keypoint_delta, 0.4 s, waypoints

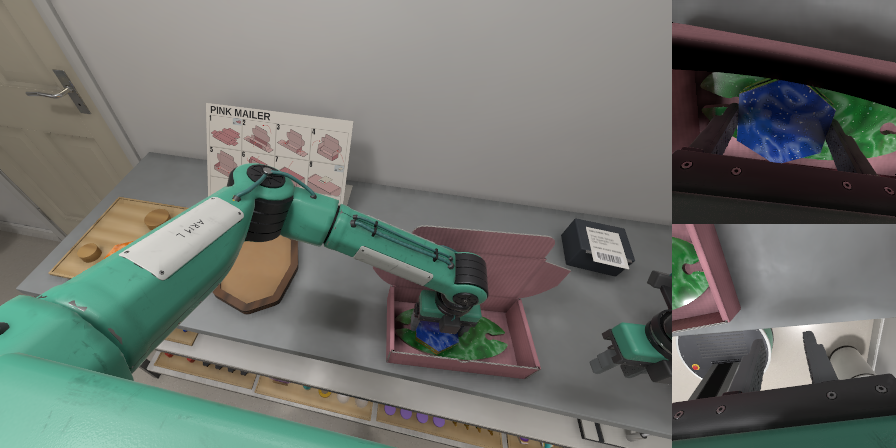R 470 572 172, 0 100 1, 99 0 -13, 40. L 222 690 293, 0 100 1, 99 0 -13, 89. Base. Head 12 49. Camera 1522, 0 76 65, 100 0 0

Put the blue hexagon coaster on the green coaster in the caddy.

R500500500500500500500500500 L500500500515500498485500502 B500500500
